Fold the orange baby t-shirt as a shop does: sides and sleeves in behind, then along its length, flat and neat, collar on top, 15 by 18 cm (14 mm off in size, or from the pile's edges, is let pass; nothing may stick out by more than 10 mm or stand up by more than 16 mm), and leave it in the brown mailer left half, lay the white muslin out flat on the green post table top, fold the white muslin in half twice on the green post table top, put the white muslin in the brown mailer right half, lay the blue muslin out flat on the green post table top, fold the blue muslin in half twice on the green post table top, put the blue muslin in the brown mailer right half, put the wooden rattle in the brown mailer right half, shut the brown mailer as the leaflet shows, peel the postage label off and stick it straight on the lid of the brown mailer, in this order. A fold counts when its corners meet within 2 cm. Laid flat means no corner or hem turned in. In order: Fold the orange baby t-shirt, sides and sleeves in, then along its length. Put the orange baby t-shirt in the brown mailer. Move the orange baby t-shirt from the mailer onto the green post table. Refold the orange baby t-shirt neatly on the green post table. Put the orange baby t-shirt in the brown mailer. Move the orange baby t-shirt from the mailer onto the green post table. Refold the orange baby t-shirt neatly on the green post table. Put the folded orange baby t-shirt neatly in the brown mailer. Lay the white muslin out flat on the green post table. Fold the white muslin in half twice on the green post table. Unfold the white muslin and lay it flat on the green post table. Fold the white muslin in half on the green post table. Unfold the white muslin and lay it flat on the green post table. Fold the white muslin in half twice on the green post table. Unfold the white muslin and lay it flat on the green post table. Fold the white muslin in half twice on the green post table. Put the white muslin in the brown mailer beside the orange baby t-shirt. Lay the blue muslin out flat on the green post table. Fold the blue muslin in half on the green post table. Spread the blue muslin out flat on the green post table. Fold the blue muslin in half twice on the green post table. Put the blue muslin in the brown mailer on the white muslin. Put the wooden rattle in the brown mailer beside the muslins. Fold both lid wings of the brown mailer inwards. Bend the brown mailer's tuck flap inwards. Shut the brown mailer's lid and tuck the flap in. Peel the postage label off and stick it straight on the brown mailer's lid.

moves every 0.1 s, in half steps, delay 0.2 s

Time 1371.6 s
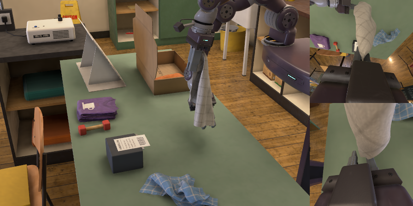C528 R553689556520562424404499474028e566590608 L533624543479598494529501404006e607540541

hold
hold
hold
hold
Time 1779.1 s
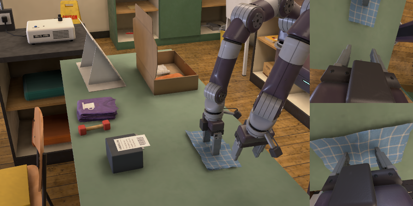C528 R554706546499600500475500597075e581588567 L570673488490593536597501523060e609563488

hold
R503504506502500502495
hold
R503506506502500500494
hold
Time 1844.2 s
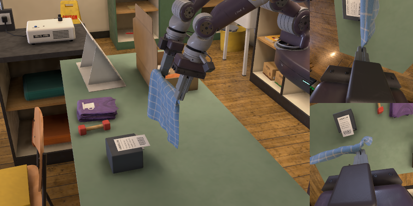C528 R509634558470595493476500597002e584550588 L520633509469595492592532522002e601551517

hold
hold
hold
hold
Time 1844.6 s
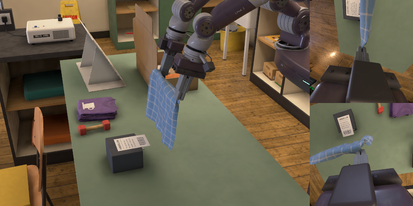C528 R509634558470595493476500597002e584550588 L520633509469595492592532522002e601551518

hold
hold
hold
hold
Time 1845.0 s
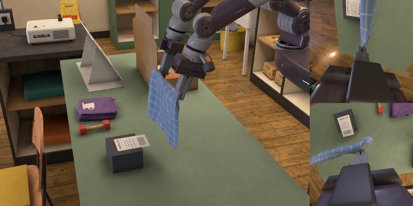C528 R509634558470595493476500597002e584550588 L520633509469595492592532522002e601551518

hold
hold
hold
hold
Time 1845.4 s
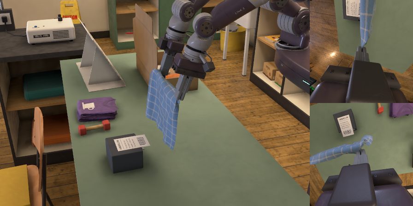C528 R509634558470595493476500597002e584550588 L520633509469595492592532522002e601551518

hold
hold
hold
R504506501 L504508501
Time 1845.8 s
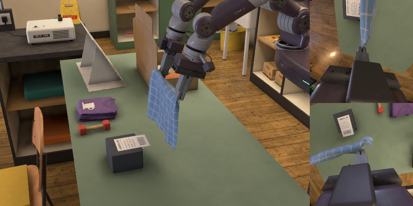C528 R509634558470595493476500597002e584550588 L520633509469595492592532522002e601551518

R506516501 L506522501500500498500
R508526500502502498500 L508534500501500496500
R508532500501500496500 L508542500501500496500
R510536500501500494500 L510550500501500496500
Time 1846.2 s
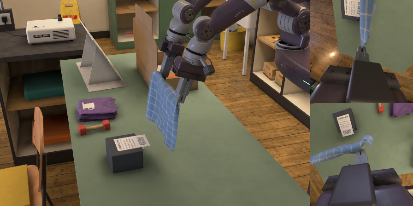C528 R510638558471595494476499597002e583551587 L521638509470595492593531522002e600553517

R513538502501500494500 L513554502501500496500
R515540503501500496500 L515552503501500496500
R517540505501500496500 L519548505501500496500
R526540507501500494500 L527548505501500494500
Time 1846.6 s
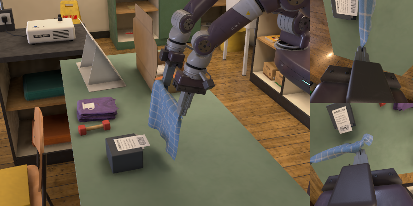C528 R512647558475597494476499597002e580555586 L523650509474596493594527522002e596558517

R534540508501500494500 L534546508501500494500
R541536511501500494500 L541542511503500493500
R547534511503500493500 L545536510503500493500
R549532513503500493500 L545530510501500494500
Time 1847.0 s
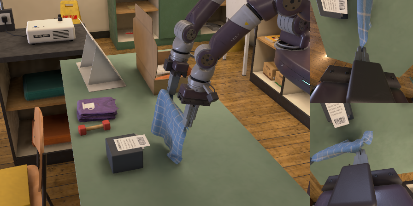C528 R518656559479598495476500597002e579556585 L529661511479598494595522522002e595561517

R549528513500502492500 L547528511501500494500
R551526513500502492500 L547524511502500491500
R554526514502500491500 L545522512502500491500
R554526514503500493500 L545522512503500493500
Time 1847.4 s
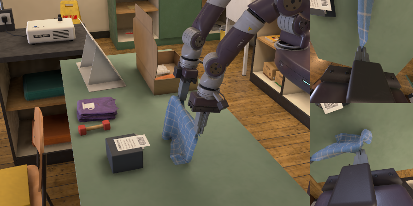C528 R529663562485599496477500597002e580555584 L539668513484599496596517523002e596560518

R553528512503500493500 L543524510500500492500
R551528513502500491500 L541526511502500491500
R549530513502500489500 L540530509502500491500
R549532511502500489500 L538530509502500489500
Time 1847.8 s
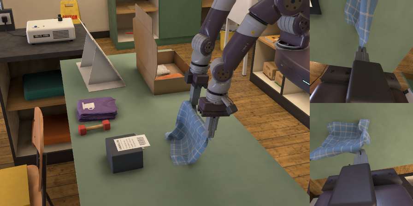C528 R540670565490600498476499597002e581555583 L548673515490599497597511523002e596561519

R549534511502500489500 L538530509502500489500
R547534511502500489500 L538532509502500489500
R547532511502500489500 L536532509502500489500
R549534511502500489500 L536532509502500489500
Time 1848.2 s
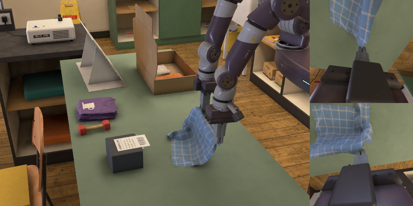C528 R551678567498600500476499597002e580558582 L556681517497600499597503523002e594565519

R547536511502500491500 L536532507504500489500
R545536512502500489500 L534532508504500489500
R545536512502500489500 L534534508502498489500
R547536511502500489500 L534534510502500491500
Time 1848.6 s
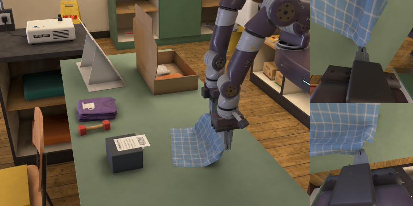C528 R561686569506600502476499597002e578563580 L564689519506600501597494523002e592570519

R545536510502500489500 L534532510502500489500
R545538512502500489500 L534528508502500489500
R543536510502500489500 L532526508502500489500
R536534507502500491500 L525524505503500493500
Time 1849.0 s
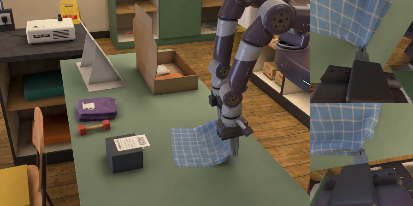C528 R570695572514599504476500597002e576570577 L571696521514599502596486523002e590576520

R523532506 L517524503
R509528504498502502500 L508524500
R502522502499500504500 L502524500498500502500
R500512500 L498514500
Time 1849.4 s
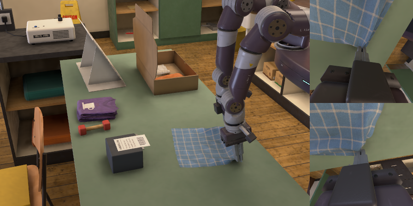C528 R576703573518598505476500597002e574577575 L575702521517598504596482523002e589581520

hold
hold
hold
R500498500498502502500 L502498500499502506500
R500500500499504504500 L502500502498502511500
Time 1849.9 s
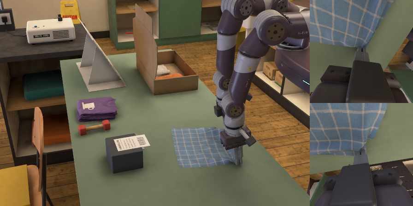C528 R575704573516599505476499597002e574579575 L574704521516599503596484523002e588582520

R504502501499504504500 L504500501498502511500
R504502501499504504500 L504500501498504513500
R502500500497504505500 L504500501496504513500
R502500500497504505500 L502500502496504511500
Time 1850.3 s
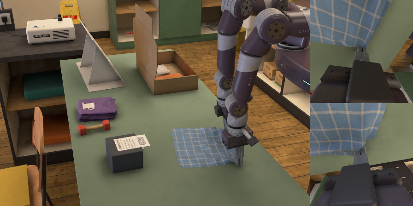C528 R575705573514599503478500598002e574579575 L574704522509600502597491521002e589581521

R502500500499504504500 L502500500496504511500
R504500499499502504500 L504502501498502511500
L502500502500502508500
hold
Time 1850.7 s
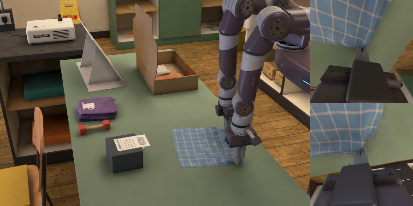C528 R575705573511599502481500598002e576579575 L575705522500600499598500519002e590580522

hold
hold
R502502502 L502500502
R502504502
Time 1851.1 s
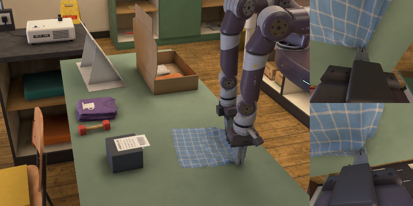C528 R576705573510600501481501598002e576579575 L575705522498600499598503518002e591580522

R500502502500500500510 L503500504500500500510
R501500506500500500508 L507500503500500500508
R501500508500502500504 L509500502500500500504
R501498508 L509498502
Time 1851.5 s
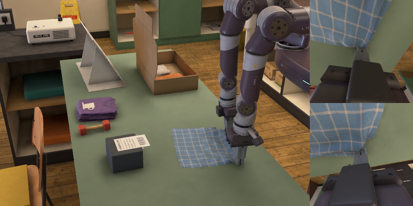C528 R575706573510599501481501598012e575580576 L575705522498600499598502518011e591580523

R501498508500500500512 L509498502500500500506
R501498508 L508498500
R501498506500500500518 L508500500500500500506
R501498506 L509500502
